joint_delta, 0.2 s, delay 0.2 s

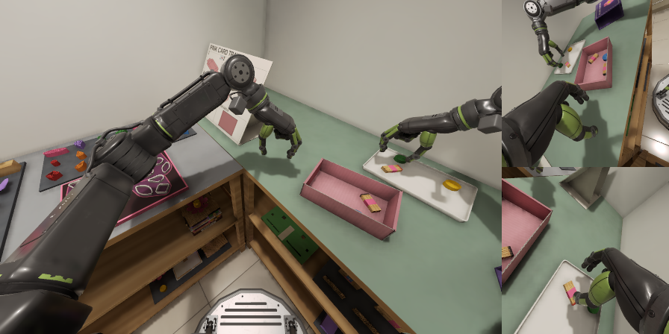R joints 74 73 -53 79 103 -80 -36, 493 -445 875, 0 0 -100, 75 66 1, 53, tips 15 13 124, 24 81 126, 7 81 126, -10 41 66, -21 39 59. L joints 85 10 -62 75 100 -83 -32, 472 -77 897, -2 -2 -100, 13 99 -2, 56, tips 15 -11 125, 24 -82 125, 7 -83 125, -10 -40 66, -22 -39 60. Torso joints 232. Base. Head 0 45. Camera 103 -3 1203, 71 0 -71, 0 -100 0

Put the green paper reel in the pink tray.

R570391505214430439355495t500501500i500499500m500498500r500500501l499500500 L500501500501500500500499t500500500i500500500m500500500r500500500l500500499 B500500500
